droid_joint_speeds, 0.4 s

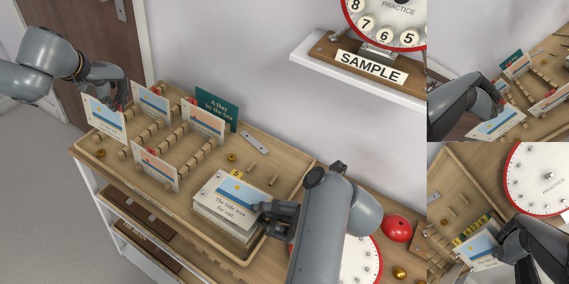R joints 39 45 -32 76 92 -89 94, 591 -183 93, -28 91 -30, 13 -28 -95, 2, tips 16 36 123, 24 56 125, 6 55 124, -14 43 56. L joints 47 80 -58 134 43 -72 79, 532 207 197, -1 0 -100, -99 -12 1, 0, tips 17 -41 122, 24 -53 124, 6 -53 123, -13 -41 62. Torso joints 638. Base. Camera 252 -340 727, 50 43 -75, 67 -74 2

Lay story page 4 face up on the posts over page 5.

[0.06, 0.08, -0.15, 0.20, -0.25, -0.03, 0.24, 0.86, 0.002, -0.010, 0.000, 0.001, 0.017, -0.002, 0.000, 0.013, 0.003, 0.000, -0.005, 0.018, 0.72, -0.49, 0.07, -0.71, 1.07, -0.57, -0.45, 1.00, 0.000, 0.000, 0.000, 0.000, 0.000, 0.000, 0.000, 0.000, 0.000, 0.000, 0.000, -0.008, -0.013, 0.000, 0.000, 0.000]
